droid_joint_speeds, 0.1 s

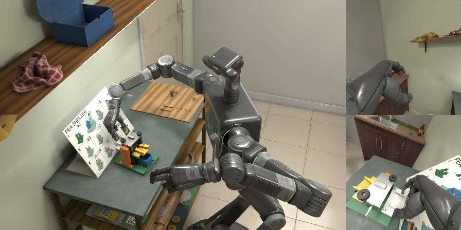R joints 88 60 -99 82 126 -58 -37, 480 -280 149, -25 17 -95, 63 78 -2, 41, tips 15 8 125, 15 85 125, 6 43 74, -10 40 66, -22 39 60. L joints 84 118 -48 123 -70 40 -141, 334 420 508, 61 -45 -65, -80 -35 -50, 61, tips 15 -8 124, 24 -85 125, 6 -85 125, -10 -40 66, -21 -39 59. Torso joints 368. Base. Camera 406 1268 1382, -11 -80 -59, -99 16 -3

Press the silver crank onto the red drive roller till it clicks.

[0.01, 0.00, 0.01, 0.00, 0.00, -0.01, 0.01, 0.57, 0.000, 0.000, 0.000, 0.000, 0.000, 0.000, 0.000, 0.000, 0.000, 0.000, 0.000, 0.000, 0.000, 0.000, 0.000, 0.00, 0.00, 0.00, 0.00, 0.00, 0.00, 0.00, 0.36, 0.000, 0.000, 0.000, 0.000, 0.000, 0.000, 0.000, 0.000, 0.000, 0.000, 0.000, 0.000, 0.000, 0.000, 0.000, 0.000, 0.000, 0.000, 0.00]
